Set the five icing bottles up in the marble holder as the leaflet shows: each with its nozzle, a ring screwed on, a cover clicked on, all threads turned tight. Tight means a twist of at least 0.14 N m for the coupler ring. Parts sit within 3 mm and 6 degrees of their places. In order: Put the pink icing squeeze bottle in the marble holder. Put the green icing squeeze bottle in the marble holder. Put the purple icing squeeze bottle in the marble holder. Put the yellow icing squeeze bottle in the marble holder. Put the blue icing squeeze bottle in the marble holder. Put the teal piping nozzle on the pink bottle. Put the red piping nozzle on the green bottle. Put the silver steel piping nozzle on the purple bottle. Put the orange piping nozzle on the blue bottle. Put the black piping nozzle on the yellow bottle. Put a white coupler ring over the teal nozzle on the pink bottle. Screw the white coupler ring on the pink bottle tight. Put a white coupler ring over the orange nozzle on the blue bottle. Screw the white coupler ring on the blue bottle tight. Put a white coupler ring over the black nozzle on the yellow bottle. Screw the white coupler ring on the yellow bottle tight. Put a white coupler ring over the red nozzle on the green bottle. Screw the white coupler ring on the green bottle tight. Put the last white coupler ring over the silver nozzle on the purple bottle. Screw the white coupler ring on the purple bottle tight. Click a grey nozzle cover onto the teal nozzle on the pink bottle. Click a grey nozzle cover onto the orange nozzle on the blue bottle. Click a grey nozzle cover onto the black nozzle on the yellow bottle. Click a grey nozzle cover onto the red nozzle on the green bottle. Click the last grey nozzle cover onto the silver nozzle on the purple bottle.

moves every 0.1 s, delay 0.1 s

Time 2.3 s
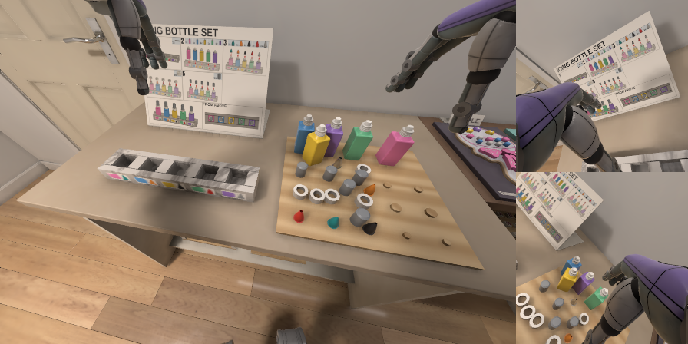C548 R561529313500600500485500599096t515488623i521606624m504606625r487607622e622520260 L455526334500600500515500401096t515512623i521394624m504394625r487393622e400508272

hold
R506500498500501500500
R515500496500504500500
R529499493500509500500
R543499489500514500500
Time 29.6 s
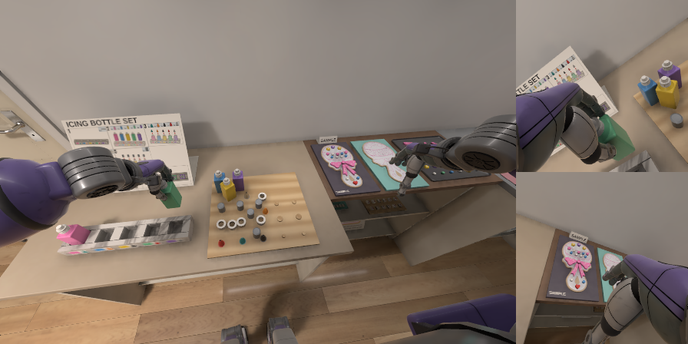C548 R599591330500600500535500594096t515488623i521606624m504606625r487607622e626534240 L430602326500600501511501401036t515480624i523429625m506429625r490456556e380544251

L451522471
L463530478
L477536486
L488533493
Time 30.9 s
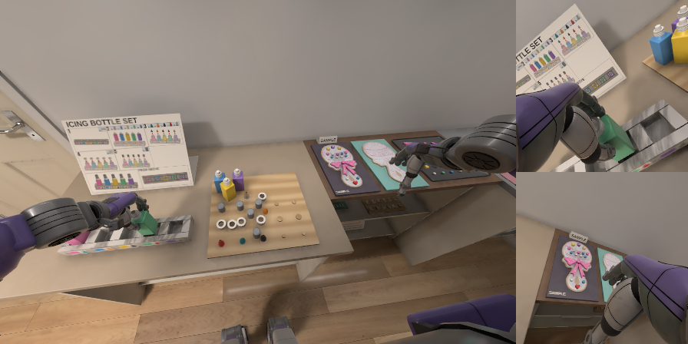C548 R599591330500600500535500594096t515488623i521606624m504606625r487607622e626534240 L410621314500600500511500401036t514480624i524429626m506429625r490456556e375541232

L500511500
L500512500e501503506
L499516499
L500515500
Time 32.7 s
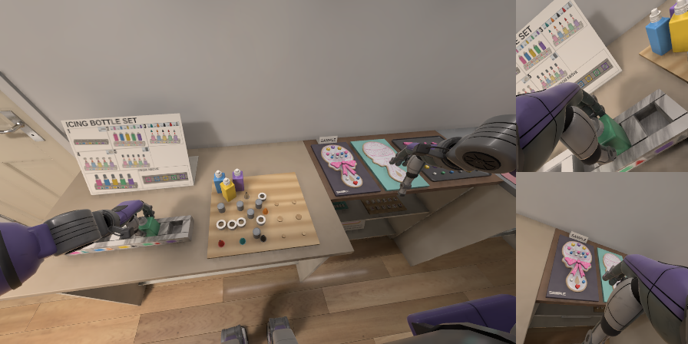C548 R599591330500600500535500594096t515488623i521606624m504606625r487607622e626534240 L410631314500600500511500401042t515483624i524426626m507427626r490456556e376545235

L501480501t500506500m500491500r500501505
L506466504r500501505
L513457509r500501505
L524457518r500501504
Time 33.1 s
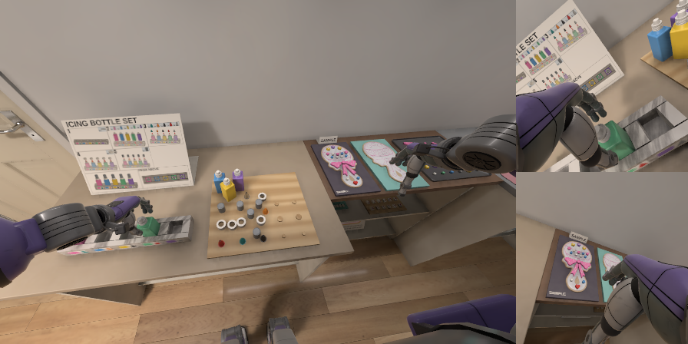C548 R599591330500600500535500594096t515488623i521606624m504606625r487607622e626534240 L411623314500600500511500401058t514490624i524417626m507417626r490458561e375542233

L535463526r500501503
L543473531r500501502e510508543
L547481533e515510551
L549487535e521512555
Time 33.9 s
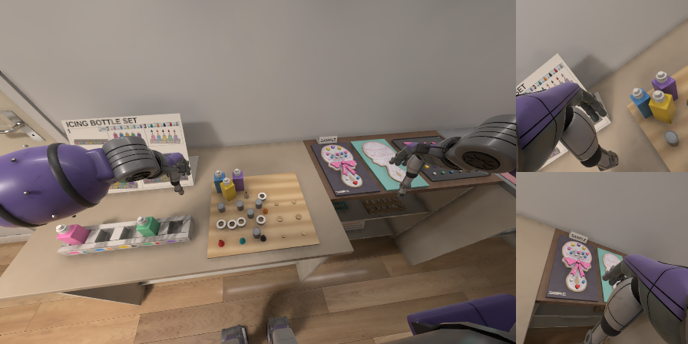C548 R599591330500600500535500594096t515488623i521606624m504606625r487607622e626534240 L445604338500600500510500401059t514490624i524416626m507416626r490460566e388548267

L550499536e543507543
L551503536e547508540
L548506534e547507534
L541513529e543508526
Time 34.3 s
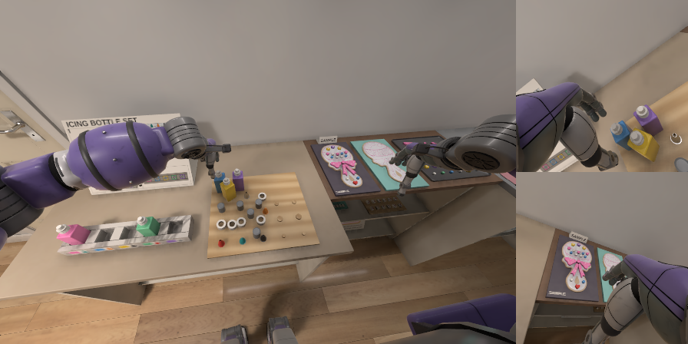C548 R599591330500600500535500594096t515488623i521606624m504606625r487607622e626534240 L466604353500600500510500401059t514490624i524416626m507416626r490460566e406551285

L532517523
L519518514
L508514506
L501508501
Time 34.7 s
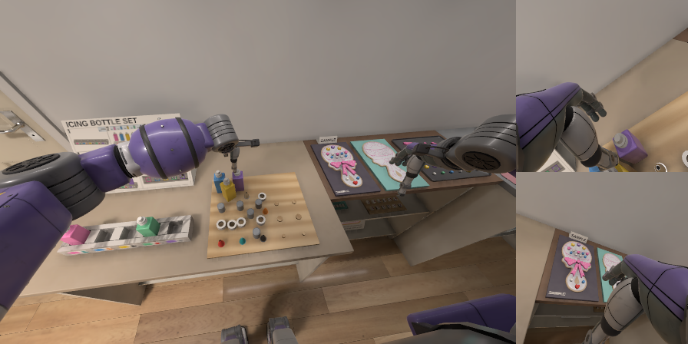C548 R599591330500600500535500594096t515488623i521606624m504606625r487607622e625534240 L480609363500600500510500400059t515490624i524416626m507416626r490460566e421554293

hold
hold
hold
L499509500
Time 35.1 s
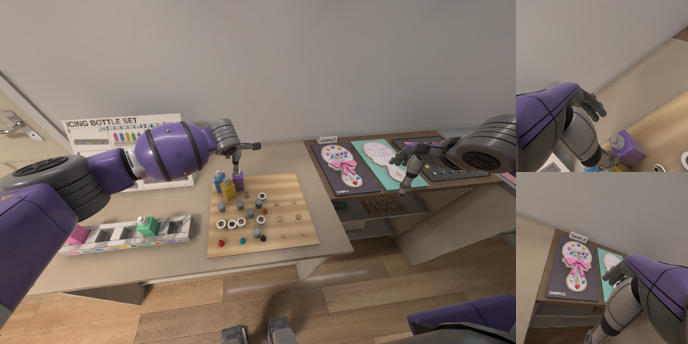C548 R599591330500600500535500594096t515488623i521606624m504606625r487607622e626534240 L481611363500600500510500400059t515490624i524416626m507416626r490460566e422556293

L499518500
L500526500
L500529500
L500530500500499500500
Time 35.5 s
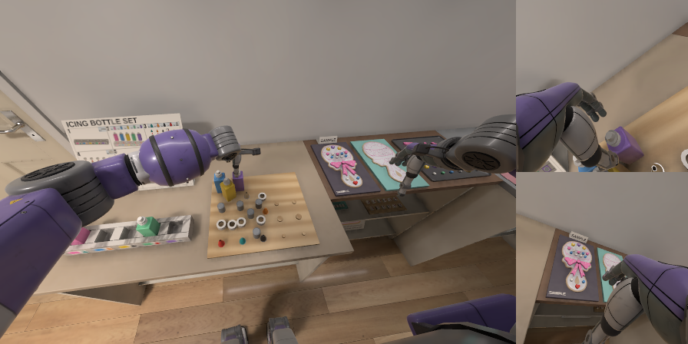C548 R599591330500600500535500594096t515488623i521606624m504606625r487607622e626534240 L481617363500600500510500400059t515490624i524416626m507416626r490460566e423559292

L500528499e506510498
L500522500
L499515500
L500508500
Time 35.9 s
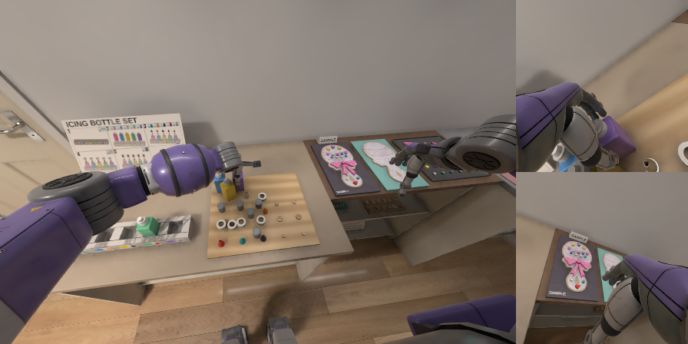C548 R599591330500600500535500594096t515488623i521606624m504606625r487607622e626534240 L481629363500600500511500401059t515490624i524416626m507416626r490460566e426563291

hold
hold
hold
Lt500495500i500505500m500506500
hold
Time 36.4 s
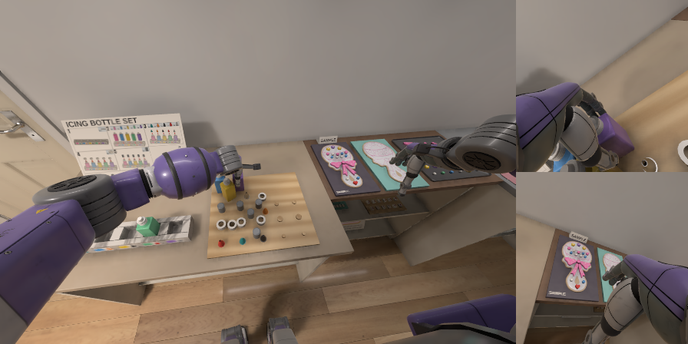C548 R599591330500600500535500594096t515488623i521606624m504606625r487607622e626534240 L481631363500600500511500401059t515490624i524416626m507416626r490460566e426564291

hold
Lt500496500i500505500m500506500
Lt500496500i500505500m500506500
Lt500496500i500506500m500506500
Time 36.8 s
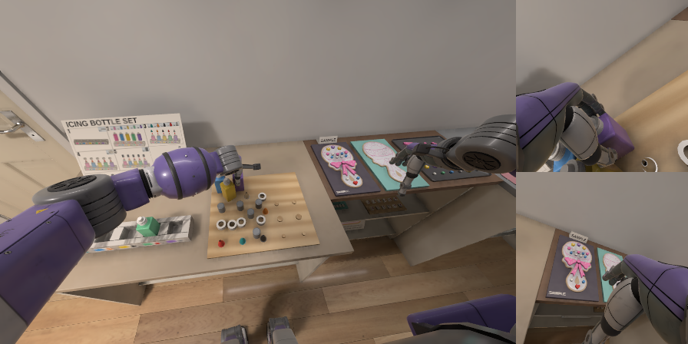C548 R599591330500600500535500594096t515488623i521606624m504606625r487607622e626534240 L481631363500600500511500401046t515485625i524423626m507424626r490460566e426564291

Lt500496500i500506500m500501500
Lt500496500i500506500m500499499
Lt500499500i500502500m500502499
Lt501489498i499506498m500508498r500500499
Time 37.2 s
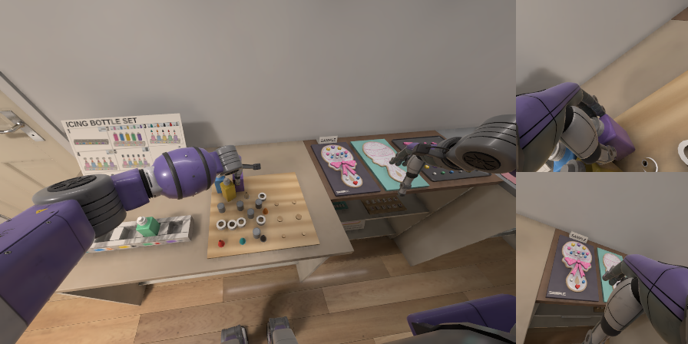C548 R599591330500600500535500594096t515488623i521606624m504606625r487607622e626534240 L481631363500600500511500401040t515482625i524428626m507426625r490460566e426564291

Lt502478495i498511497m499513497r500500497
Lt503471492i498514496m499514496
L500494500r500500497
L500484500t503471491i498515496m500515495r500500497
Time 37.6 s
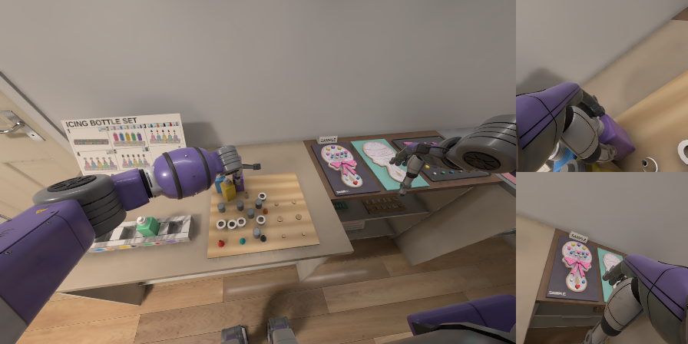C548 R599591330500600500535500594096t515488623i521606624m504606625r487607622e626534240 L481631363500600500511500401036t515480624i524429625m506429625r490460563e426564291

L500469501t502471492
L500454500r500500497
L499442500e488472506
L498437499r500499497e488468507
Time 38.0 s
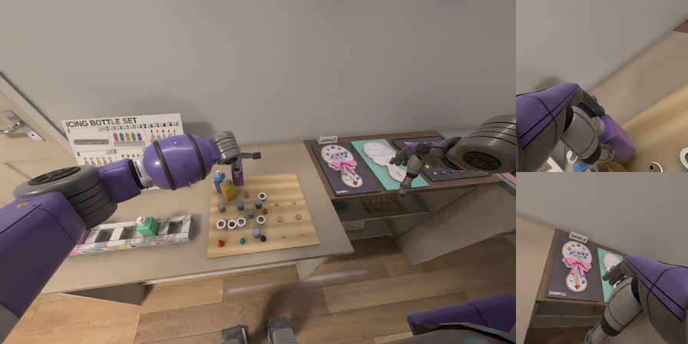C548 R599591330500600500535500594096t515488623i521606624m504606625r487607622e626534240 L481616363500600500511500401036t515480624i523429625m507429625r490459560e424560292

L493439494e485469503
L486444486e477473497
L475459477r500499498e468481487
L464484467499500500500e460493476
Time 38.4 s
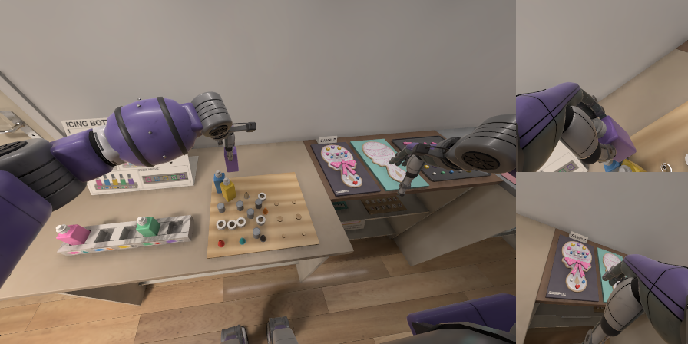C548 R599591330500600500535500594096t515488623i521606624m504606625r487607622e625534240 L476593359500600501511501401036t515480624i523429625m507429625r490459558e417548293

L457502461e454500466
L455513459e455504461
L455517458e457503456
L455518458e460501451
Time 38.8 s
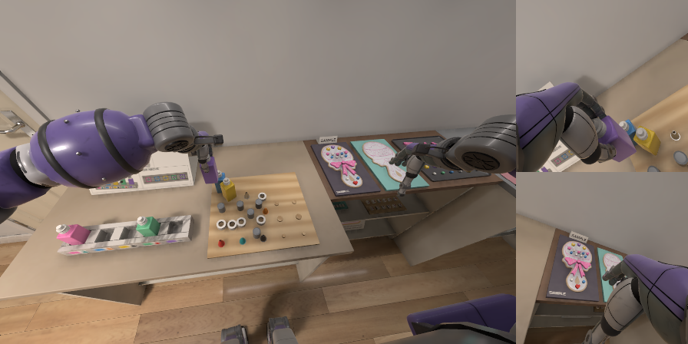C548 R599591330500600500535500594096t515488623i521606624m504606625r487607622e626534240 L459593344500600501511501401036t515480624i523429625m507429625r490458556e399547281

L455517458e463498448
L455518459e467495445
L458522461e473494446
L461528464e479494448
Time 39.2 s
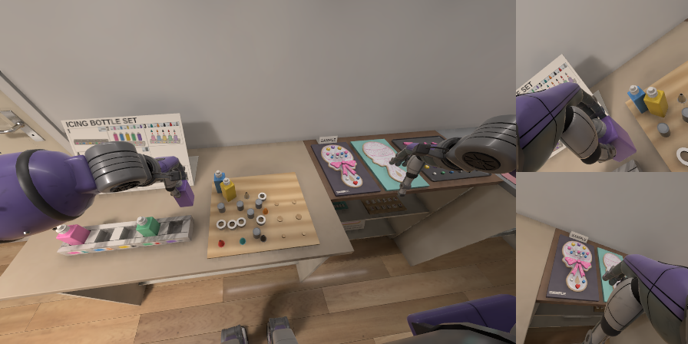C548 R599591330500600500535500594096t515488623i521606624m504606625r487607622e626534240 L440601327500600501511501401036t515480624i523429625m507429625r490458556e384546260

L470537471e488499461
L480540481e495504477
L490534491
L497522497
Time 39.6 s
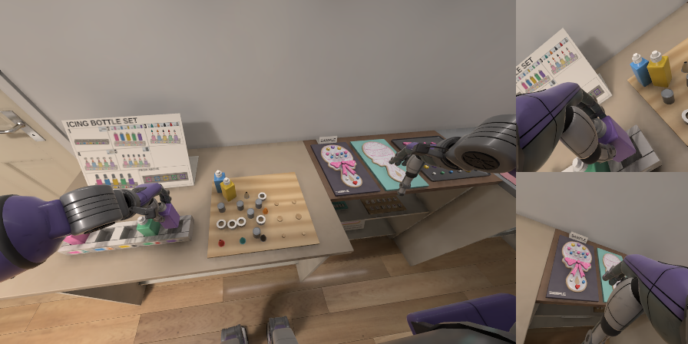C548 R599591330500600500535500594096t515488623i521606624m504606625r487607622e626534240 L429616316500600500511500401036t515480624i523429625m507429625r490458556e378546244

L500510500
hold
Lt501471492i500514497r500499500
hold
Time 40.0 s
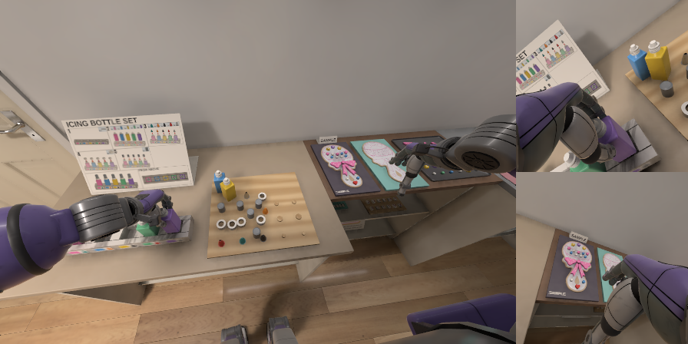C548 R599591330500600500535500594096t515488623i521606624m504606625r487607622e626534240 L429620316500600500511500401036t515480624i523429625m507429625r490458556e378548243

hold
hold
L500500501
L500503501
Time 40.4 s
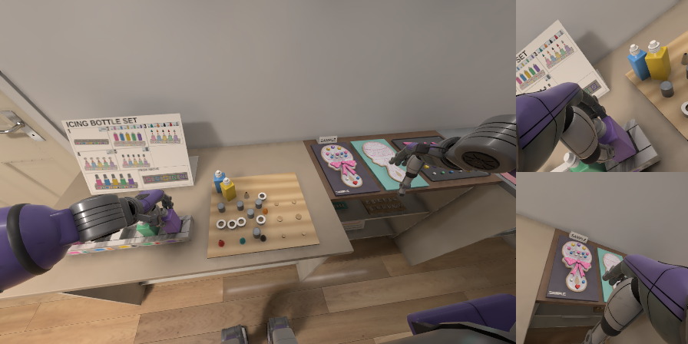C548 R599591330500600500535500594096t515488623i521606624m504606625r487607622e626534240 L429620316500600500511500401036t514480624i525430625m507429625r490457556e378548243

L500507501
L500510500
L500512500
L500513499t503471492
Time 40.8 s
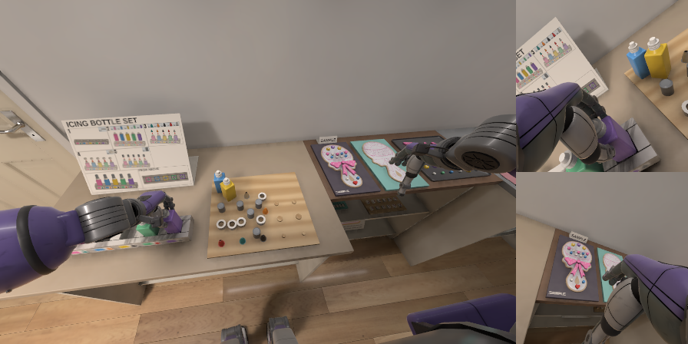C548 R599591330500600500535500594096t515488623i521606624m504606625r487607622e626534240 L429623317500600500511500401036t514480624i525430625m507429625r490457556e378549244

L501513499
L500512499
L500509500
hold
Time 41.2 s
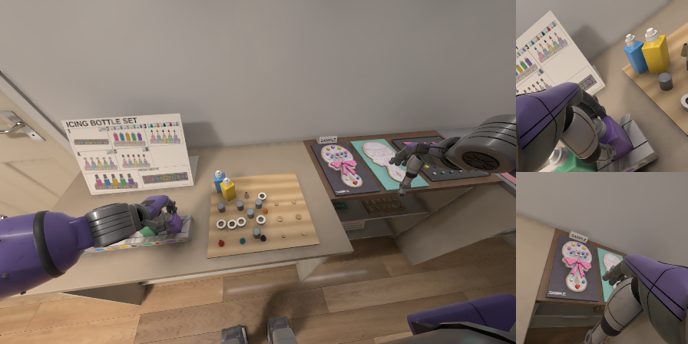C548 R599591330500600500535500594096t515488623i521606624m504606625r487607622e626534240 L429629316500600500511500401036t514480624i525430625m507429625r490457556e379552244

L500501500
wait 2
Lt502485497i499507499m499508498
Lt501500500i500501500m500501500
L500499500t500501500i500499500m500499500
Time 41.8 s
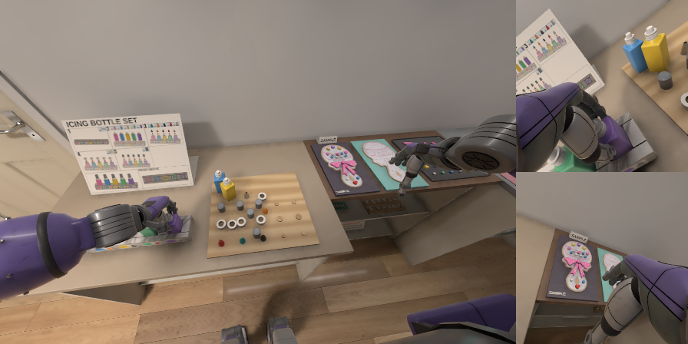C548 R599591330500600500535500594096t515488623i521606624m504606625r487607622e626534240 L429629317500600500511500401036t514481624i525429625m507429625r490457556e380552245

Lt500501500i500498500m500498500
Lt499501500i500498500m500497500
L500498500t500502500i500497500m500497500
L500491500500501500500t500507500i500492500m500492500r500502504
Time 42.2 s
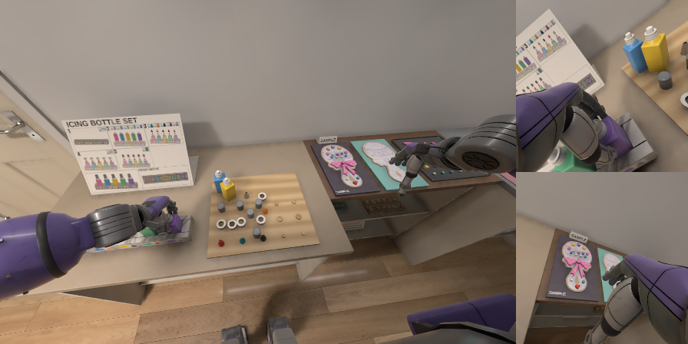C548 R599591330500600500535500594096t515488623i521606624m504606625r487607622e626534240 L429629316500600500511500401042t514484625i525427626m507426626r490457556e380552245

L502482502500503500500t500508500i500490500m500491500r500501505
L509471508500509500500t500505500i499492500m499493500r500501505
L519464516500517500500r500501505
L530466525499524500500t501499500r500501505
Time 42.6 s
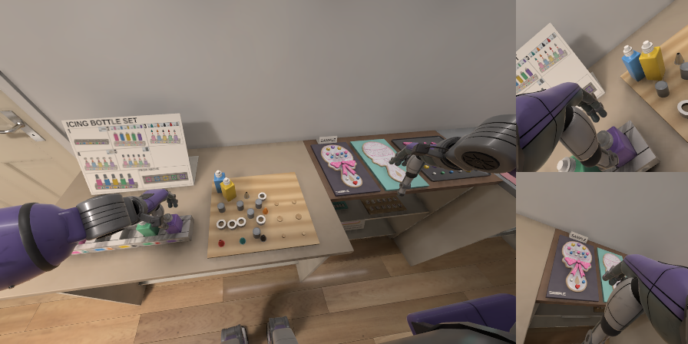C548 R599591330500600500535500594096t515488623i521606624m504606625r487607622e626534240 L431620319500600500502500400058t514491625i524417626m507417626r490458561e379549245

L539474533499528500500r500501504e509492536
L545482538500531499500
L545488538500532499500
L545492538500532500500
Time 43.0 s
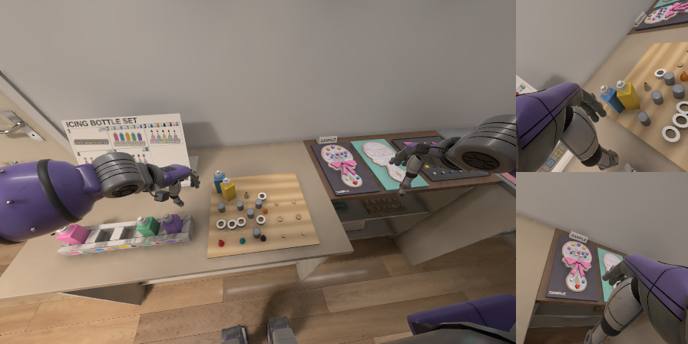C548 R599591330500600500535500594096t515488623i521606624m504606625r487607622e626534240 L448611332500600499462499408058t515490625i524417626m506417626r490460566e383546258

L545494538501530500500
L543498537501526500500
L536502531500521500500
L525506521500514499500
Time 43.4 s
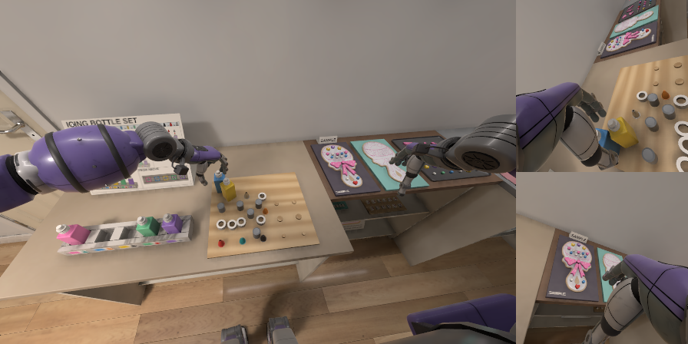C548 R599591330500600500535500594096t515488623i521606624m504606625r487607622e625534240 L466609347500600499428499430058t515490625i524417626m506417626r490460566e395546277

L514509512501508499500
L506507505
hold
hold
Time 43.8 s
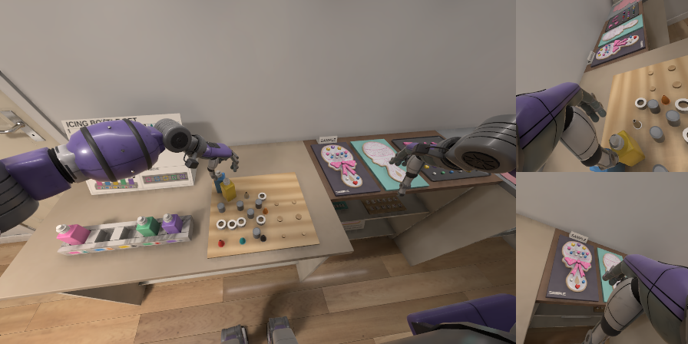C548 R599591330500600500535500594096t515488623i521606624m504606625r487607622e626534240 L472611352500600499421500438058t515490625i524417626m506417626r490460566e404548284

hold
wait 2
L500509500500499500500
L499518500500497500500e503505501
L499525500
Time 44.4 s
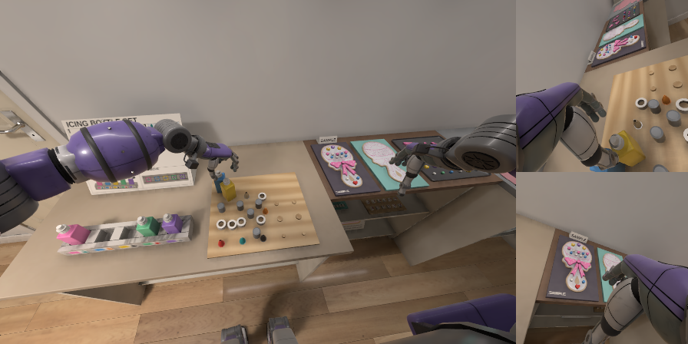C548 R599591330500600500535500594096t515488623i521606624m504606625r487607622e626534240 L472613352500600500422500438058t515490625i524417626m506417626r490460566e404549284

L499527500
L500530499500499500500
L500529500
L500523500
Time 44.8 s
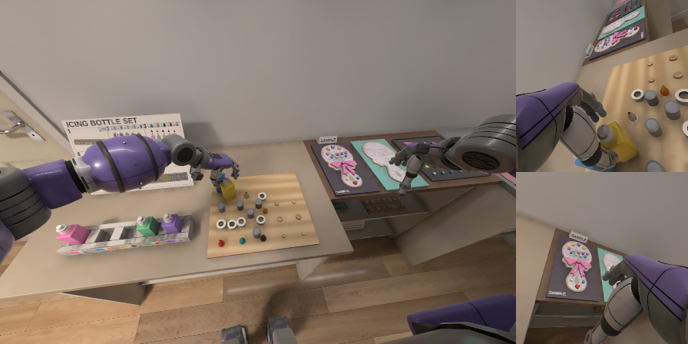C548 R599591330500600500535500594096t515488623i521606624m504606625r487607622e626534240 L471624352500600499423500436058t515490625i524417626m506417626r490460566e406554284

L500515500
L501508500
hold
hold
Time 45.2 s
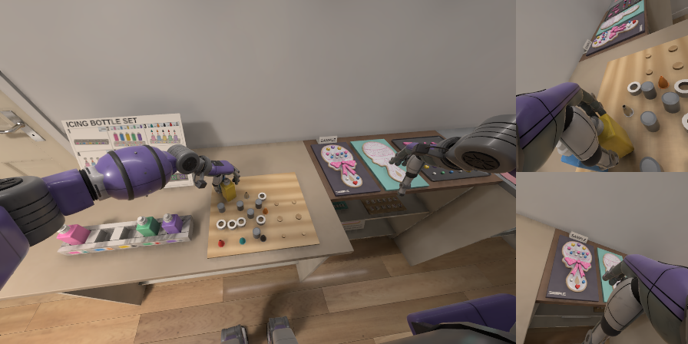C548 R599591330500600500535500594096t515488623i521606624m504606625r487607622e626534240 L471631352500600500424500435058t515490625i524417626m506417626r490460566e408557284

hold
Lt500495500i500505500m500505500
hold
Lm500506500
Lt500496500i500505500m500506500
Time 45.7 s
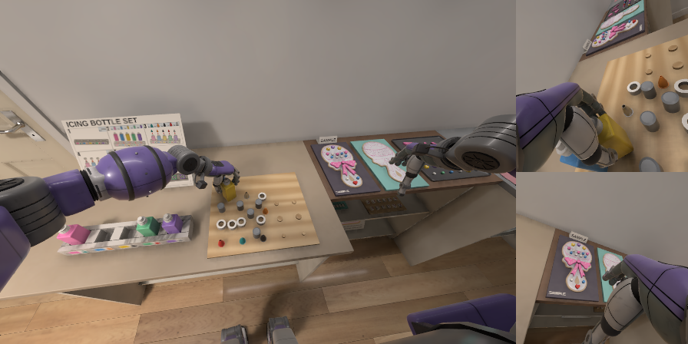C548 R599591330500600500535500594096t515488623i521606624m504606625r487607622e626534240 L472631352500600500424500435050t515486625i524421626m506421626r490460566e408558284

Lt500496500i500505500m500506500
Lt500496500i500506500m500506500
Lt500496500i500506500m500501500
Lt500495500i500506500
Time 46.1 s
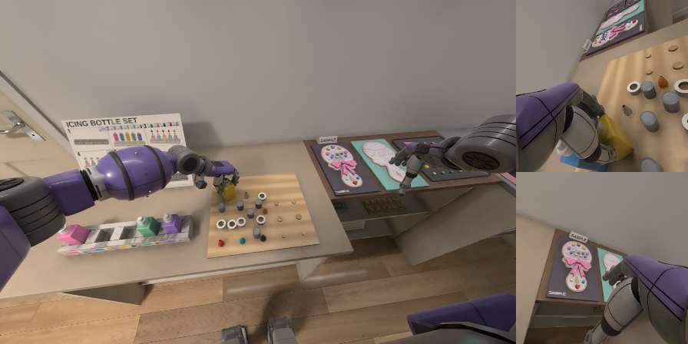C548 R599591330500600500535500594096t515488623i521606624m504606625r487607622e626534240 L472631352500600500424500435040t515482625i524427626m506427626r490460566e408558284

Lt500498499i500502499m500502499
Lt501488498i499506499m500508498r500500499
Lt502478494i499511497m500513496r500500497
Lt502470491i498515496m500515495
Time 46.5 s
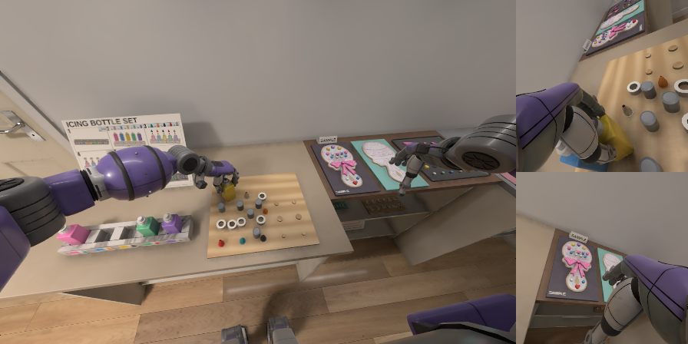C548 R599591330500600500535500594096t515488623i521606624m504606625r487607622e626534240 L471631352500600500424500435038t515481624i524428626m506428625r490459565e408558284

L500494500t502471492r500500497
L500484500t502471492i498515496m499515495r500500497
L500469501e492482502
L500454501r500500497e489474502
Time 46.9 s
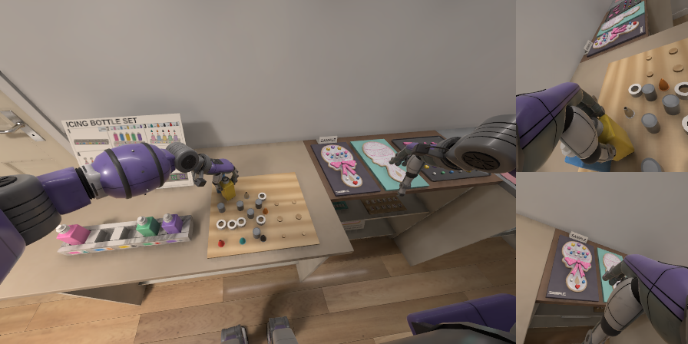C548 R599591330500600500535500594096t515488623i521606624m504606625r487607622e626534240 L471627352500600500424500435036t515480624i523429625m507429625r490459561e407556284

L497444499500497500500
L492441495500493500500r500499497
L480446490500490500500
L465458483499488500500
